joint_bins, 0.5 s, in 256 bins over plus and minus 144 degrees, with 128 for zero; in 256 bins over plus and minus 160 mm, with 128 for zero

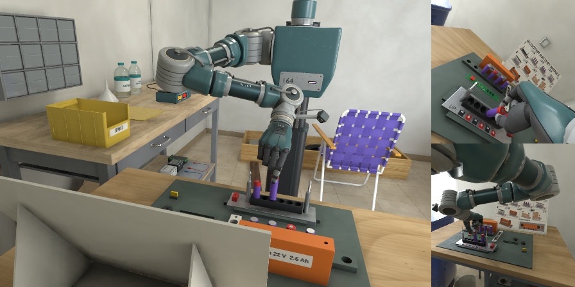R joints 81 28 -111 134 23 -100 110, 418 -9 917, 20 -8 -98, 98 0 20, 5, tips 16 33 124, 16 60 125, 7 45 63, -10 43 56, -22 42 51. Torso joints 717. Base. Camera 1101 28 1250, -90 -26 -35, -29 96 4

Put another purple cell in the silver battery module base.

130 130 132 123 140 136 122 0 128 128 128 128 128 128 128 128 128 128 128 128 128 128 128 129 128 128 128
